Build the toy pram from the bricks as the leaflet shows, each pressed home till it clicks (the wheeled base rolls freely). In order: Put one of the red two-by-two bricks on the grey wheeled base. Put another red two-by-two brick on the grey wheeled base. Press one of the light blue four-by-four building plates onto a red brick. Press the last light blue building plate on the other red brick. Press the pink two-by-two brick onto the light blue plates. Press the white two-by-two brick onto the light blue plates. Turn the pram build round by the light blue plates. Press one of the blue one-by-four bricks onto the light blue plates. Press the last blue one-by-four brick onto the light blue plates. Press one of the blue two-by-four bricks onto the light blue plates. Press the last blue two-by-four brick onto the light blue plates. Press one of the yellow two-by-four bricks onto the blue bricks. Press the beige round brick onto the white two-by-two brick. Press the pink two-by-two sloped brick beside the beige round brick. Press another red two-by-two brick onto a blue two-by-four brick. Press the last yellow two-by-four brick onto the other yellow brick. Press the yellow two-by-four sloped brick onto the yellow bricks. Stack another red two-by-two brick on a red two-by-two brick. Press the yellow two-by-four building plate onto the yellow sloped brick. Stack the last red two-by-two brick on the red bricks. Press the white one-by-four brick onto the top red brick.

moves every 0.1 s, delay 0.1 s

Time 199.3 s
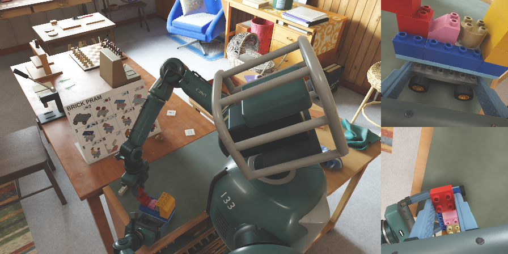C539 R450728426501600499541500591031e486619464 L465755414537544582591500459095e482696314

hold
hold
hold
R502503499
R505506499
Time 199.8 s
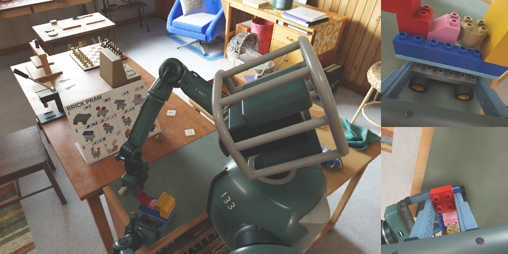C539 R450728426500600499540500592031e486619463 L465755413537544582591500459095e483696314

R506507499
R505506499e497499496
hold
hold
R502504500
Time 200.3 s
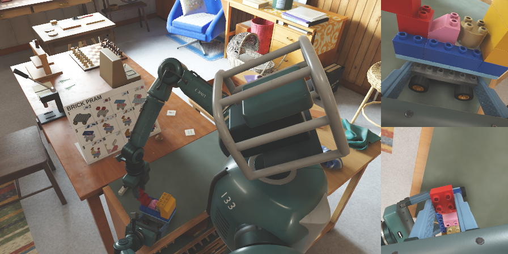C539 R451729426500600500540500592031e485618462 L465755413537544582591500459095e483696314

R501502500
R501501500
hold
hold
R502501500500500499513
